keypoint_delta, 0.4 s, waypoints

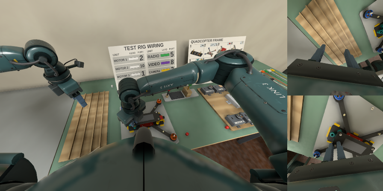R -45 413 205, 0 100 0, 65 1 76, 12. L -286 330 269, 0 100 1, 81 1 -59, 62. Base. Head 0 48. Camera 479, 0 74 67, 100 0 0

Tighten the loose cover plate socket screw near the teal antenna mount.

R500500500514500504487500495 L500500500 B500500500
